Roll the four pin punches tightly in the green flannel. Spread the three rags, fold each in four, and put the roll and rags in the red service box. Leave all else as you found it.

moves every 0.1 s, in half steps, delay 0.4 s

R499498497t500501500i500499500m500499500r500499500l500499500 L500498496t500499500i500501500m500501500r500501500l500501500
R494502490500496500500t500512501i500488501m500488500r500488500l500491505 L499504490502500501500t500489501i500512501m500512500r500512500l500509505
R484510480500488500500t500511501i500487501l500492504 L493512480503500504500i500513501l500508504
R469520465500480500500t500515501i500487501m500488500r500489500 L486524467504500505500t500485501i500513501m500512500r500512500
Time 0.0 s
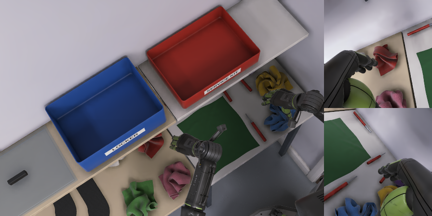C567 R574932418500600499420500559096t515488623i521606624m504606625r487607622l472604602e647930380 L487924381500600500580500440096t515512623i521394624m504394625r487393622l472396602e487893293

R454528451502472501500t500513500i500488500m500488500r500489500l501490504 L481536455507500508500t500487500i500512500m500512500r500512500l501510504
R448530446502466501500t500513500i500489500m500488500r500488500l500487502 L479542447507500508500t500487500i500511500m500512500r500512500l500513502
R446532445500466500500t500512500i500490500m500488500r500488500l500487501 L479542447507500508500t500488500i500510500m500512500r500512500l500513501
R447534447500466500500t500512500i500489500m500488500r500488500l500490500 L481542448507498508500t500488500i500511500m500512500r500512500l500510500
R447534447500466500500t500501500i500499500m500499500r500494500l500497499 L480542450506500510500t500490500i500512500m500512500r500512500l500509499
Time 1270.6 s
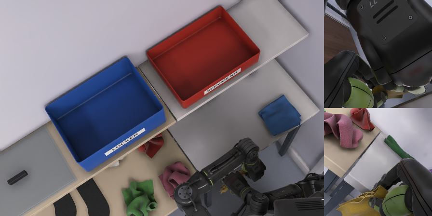C567 R522972353483596522440473575000t515537624i520552626m507549626r487547622l473549609e611965348 L543971367479594526442466574000t516467623i521453625m505454625r487453622l472451609e484912330

R473508535491500492500 L474508534492500493500
R473504535489500491500 L474506534492500493500
R473502535489500491500e466484524 L472504537492500493500
R472502537489500491500 L471502536492500493500
R473500535489500491500 L473500535492500493500
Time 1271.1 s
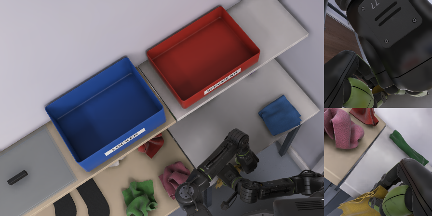C567 R516975362490599513439483577000t515537624i520552626m507549626r487547622l473549609e605963350 L537973375484597519440475576000t516467623i521453625m505454625r487453622l472451609e485913330

R478500527491500492500 L480500528494500494500
R485500519493500496500 L486500517495500497500
R492498509 L492498507
hold
hold
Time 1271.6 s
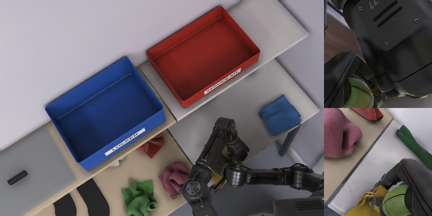C567 R508976372499600502438498578000t515537624i520552626m507550627r487547622l473549609e595959356 L530974385491599512438485577000t516467623i521453625m505454625r487453622l472451609e492913334

hold
hold
hold
R501502498
R502502501 L501498498
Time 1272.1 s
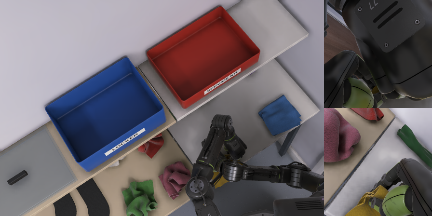C567 R507976373500600500438500578000t515537624i520552626m507550627r487547622l473549609e593958357 L528974386492599510438487578000t516467623i521453625m505454625r487453622l472451609e495912335

hold
R501500498
hold
hold
hold
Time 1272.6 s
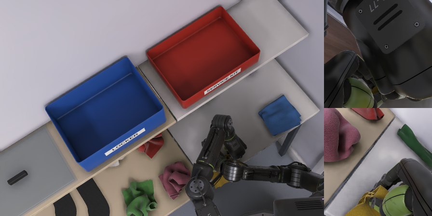C567 R507976374499600500438500578000t515537624i520552626m507550627r487547622l473549609e593958357 L528975386492599510438487578000t516467623i521453625m505454625r487453622l472451609e495912335

hold
hold
hold
hold
hold
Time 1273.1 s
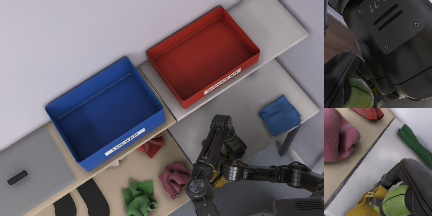C567 R507976374500600500438500578000t515537624i520552626m508550627r487547622l473549609e593958357 L528975387492599510438487578000t516467623i521453625m505454625r487453622l472451609e495912335

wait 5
B507500500
B520500500
B533500500
B539500500
B537500500
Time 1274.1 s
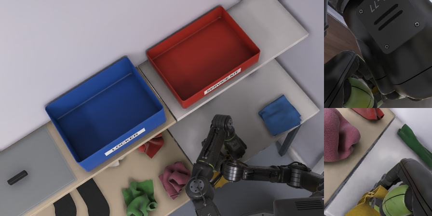C567 R507976374499600500438500578000t515537624i520552626m508550627r487547622l473549609e593958357 L528974387492599510438487578000t516467623i521453625m505454625r487453622l472451609e495912335

B528500500
B514500500
hold
hold
hold
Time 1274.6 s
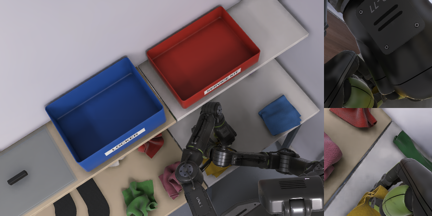C567 R496977390500600499438501578000t515537624i520553626m508550627r487547622l473549609e584958371 L518975403492599509438488578000t516467623i521453625m505454625r487453622l472451609e486912349

hold
hold
hold
hold
hold
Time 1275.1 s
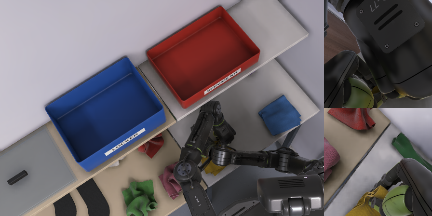C567 R497976389499600500438500578000t515537624i520553626m508550627r487547622l473549609e582958373 L518974402492599510438487578000t516467623i521453625m505454625r487453622l472451609e484912352

hold
R501498498
Lt503471488
Rt503527488i500486493m497493495r500504501l499504501 Lt502477491i498511494m499503497r500496500l499496501
Rt501507496i501502498m497505498r499515501l498514501 Lt501493498i500494500m498489500r499485501l498488501
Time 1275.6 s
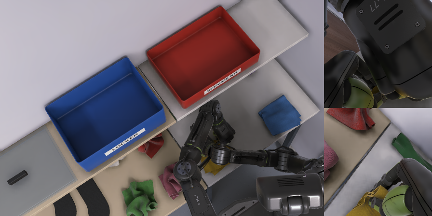C567 R496976390499600500438500578000t515537624i520553626m508550627r487547622l473549609e582958374 L518975403492599510438487578000t516467623i521453625m505454625r487453622l472451609e484912352

Rt500489500i501515500m498516500r500519501l498520501 Lt500508501i501482502m499482501r498476502l499481501
Rt500484501i501518500m499519499r500518499l500519500 Lt500513502i502480501m500478501r500484500l501481500
Rt500481501i501517499m499516499r501511499l501511499 Lt500515502i502481500m500485500r502492498l501488499
Rt500491500i500507499m499508499r501507499l502506499 Lt500508501i500491499m500492500r502496498l501493499
Rt500498500i500501500m500503500 Lt500502500
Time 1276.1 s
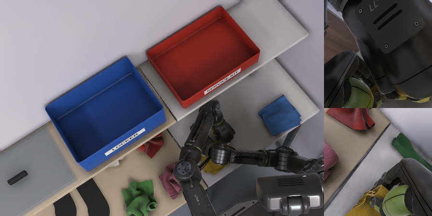C567 R496976390500600500438500578001t515539623i520556625m505553626r487555622l471557610e582958374 L518975403492599510438487578001t515464622i519448625m504448625r487445622l471444610e484912352

Ri500498501 Lm500499500
hold
Lr500499500
hold
hold
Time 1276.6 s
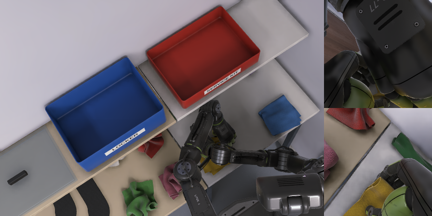C567 R496976390500600500438500578035t515522624i521572625m504571625r488571621l473573609e582958374 L518975403492599510438487578034t515478624i521429625m504429625r488430621l472427609e484912352

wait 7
R499496497
hold
hold
hold
R499492502 L497492501
R496486507499500497500 L494486506503500502500
R491480511 L492480509505500503500
R488474514 L490474510507500504500
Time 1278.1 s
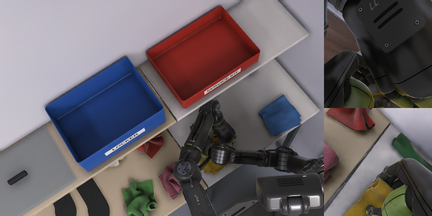C567 R496976390500600500438500578034t515523624i521571626m504571625r488572621l473573609e582958373 L518975403492599510438487578034t515478624i521429625m504429625r488428621l472426609e484912352

R489468512 L490470510509500508500
R492468509 L492468509509500508500
R494468506503500502500 L495466504511500509500
R497468501504500505500 L498466499511500509500
R500472496504500505500 L502474497509500508500
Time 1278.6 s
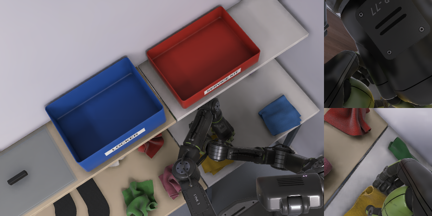C567 R494971393501600499438501578034t515523624i521571626m504571625r488572621l473573609e579956375 L515970406489598514439482577034t515478624i521429625m504429625r488428621l472426609e483910352

R503478495505500503500 L503480495508500507500
R502488497
L501496498
L501498498
R501498498
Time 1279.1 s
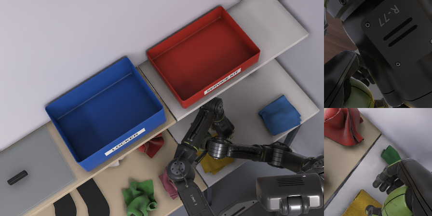C567 R493964394498600502438498578034t515523624i521571626m504571625r488572621l473573609e576954377 L514963407482596523440471575034t515478624i521429625m504429625r488428621l472426609e479905351

R502498497t500494500i500506500m500506500r500506500l500506500
R508498486500494500500t500493500i500507500l500507500 L504496493500494500500
R514498476498486499500 L507496488500486500500
R521496463498478499500m500502500r500502500e525502512 L510496483498478499500
R526494453498470499500e534494533 L510496478497472496500
R529496448498468499500e536486546 L511496476499470497500e476504486
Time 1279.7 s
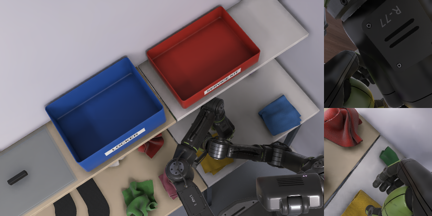C567 R493963394498600503438496578035t515522624i521572626m504573625r488573621l473574609e575954377 L514962407481595524441469574034t515478624i521429625m504429625r488428621l472426609e478905351

R528496449497470496500e534480549 L511496476498470499500
R528496454497470496500e531478543 L510494478497470496500
R526496457498468499500e531488527 L506496481498468495500
R525498464499468502500e531496515 L500496484498468495500
R523498472499470502500 L495496488497470494500
